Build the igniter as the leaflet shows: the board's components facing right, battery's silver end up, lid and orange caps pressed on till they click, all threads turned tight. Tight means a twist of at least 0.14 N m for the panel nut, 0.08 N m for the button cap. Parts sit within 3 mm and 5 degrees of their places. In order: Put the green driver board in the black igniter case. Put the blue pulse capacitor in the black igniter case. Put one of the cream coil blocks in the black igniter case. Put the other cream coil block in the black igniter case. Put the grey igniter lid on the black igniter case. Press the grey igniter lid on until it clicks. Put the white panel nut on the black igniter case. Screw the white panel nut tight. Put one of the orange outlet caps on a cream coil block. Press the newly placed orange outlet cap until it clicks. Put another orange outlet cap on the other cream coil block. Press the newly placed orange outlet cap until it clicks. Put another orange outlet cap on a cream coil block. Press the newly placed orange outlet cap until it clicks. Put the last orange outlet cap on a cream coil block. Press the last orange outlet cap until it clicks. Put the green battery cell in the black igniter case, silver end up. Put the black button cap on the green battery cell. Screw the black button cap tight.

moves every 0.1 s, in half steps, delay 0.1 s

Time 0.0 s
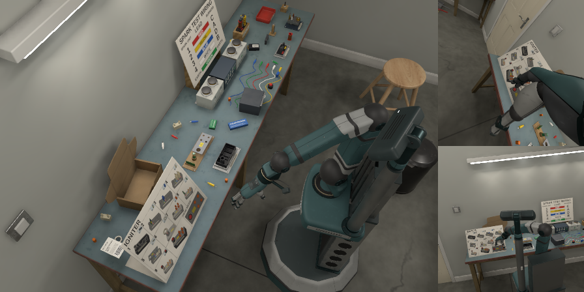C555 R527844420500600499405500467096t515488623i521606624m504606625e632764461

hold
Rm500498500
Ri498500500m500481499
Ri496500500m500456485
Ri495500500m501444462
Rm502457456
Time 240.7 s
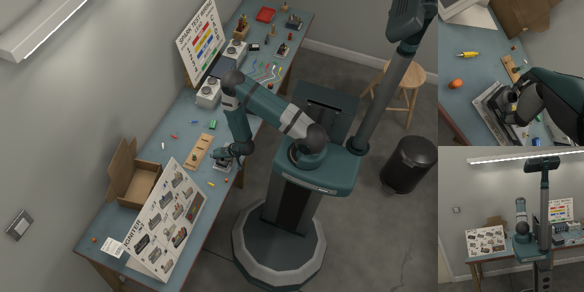C555 R500894501506597523404499528015t515525607i518565608m506544563e510756495

R503504501477532507500
R502504499480532508500
R502504499480532508500
R502506499480532510500
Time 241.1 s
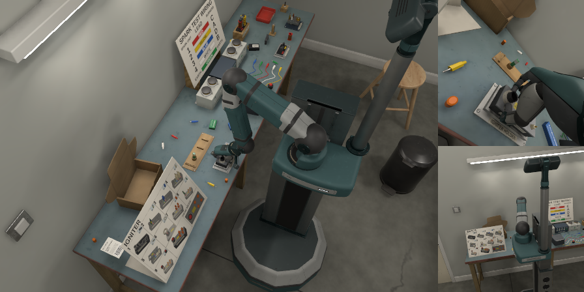C555 R500895501503600507413499548015t515525607i518566608m506544563e511755496

R502506499481532512500
R502504499481532512500
R502504499482532514500
R502504499484530515500
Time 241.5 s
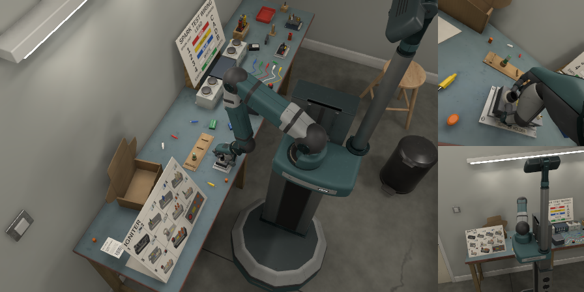C555 R500895500493600494426499567015t514525607i518566608m506544563e512757498

R500504500484530515500
R500506500483532516500
R500506500484532519500
R499506498487530520500
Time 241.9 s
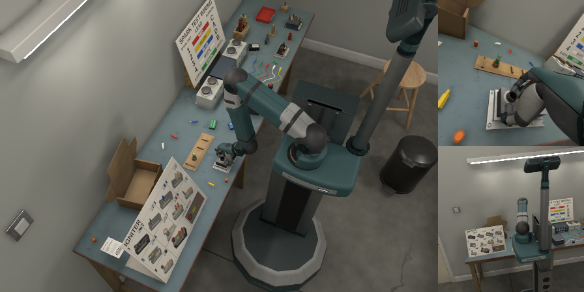C555 R500895500479597486442499582015t513525607i518566609m506544563e512759499

R499506498487528520500t506512495m500501500
R500506500487528522500
R500508500489528526500
R498508501488526524500
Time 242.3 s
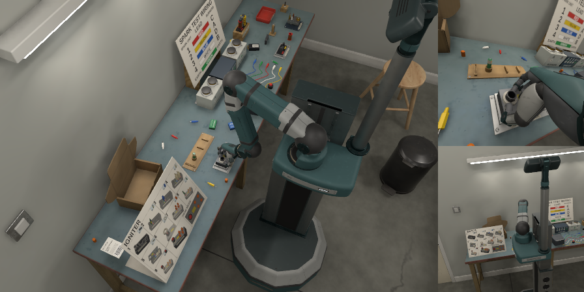C555 R500894500461590483460499591015t515526606i518566609m506545563e511765501

R498506501489522522500t503511496
R498506501493514516500
hold
hold
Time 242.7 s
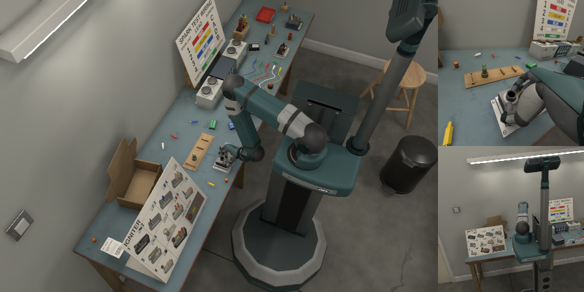C555 R499894499450585484469500595015t514526606i518567609m506545563e511769501

Rt503510496i502484492
Rt502505498i501492497
Rt500499500i500501500
R499506503500500500500t500497500i500502500
R499504503503494492500t500494502i500504500
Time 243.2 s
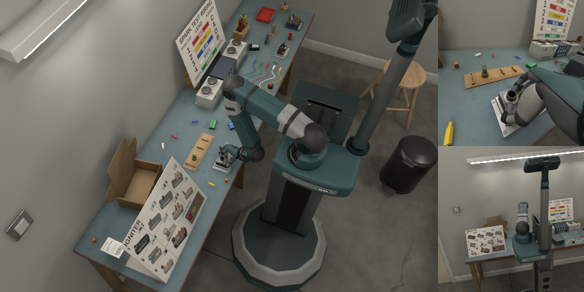C555 R499894499450585484469500595016t514526605i518568609m506545563e511769501

R499502503506484483500t498493501i499508500m500499504
R498500501511476474500t501491501i499508499m500499506
R500500500513468469500t501491501i499507499m500500506
R500500500517462467500t502493501i499503499m500500506
